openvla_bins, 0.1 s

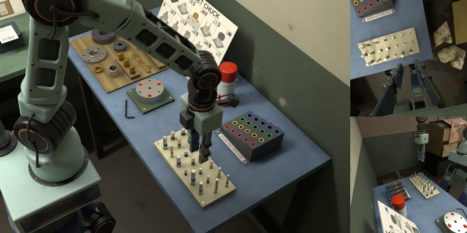R 63 90 1118, 1 67 74, 52 63 -58, 31. Base. Camera 1080, -1 -68 -74

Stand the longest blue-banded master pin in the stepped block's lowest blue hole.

126 133 141 128 128 128 39 128 128 128
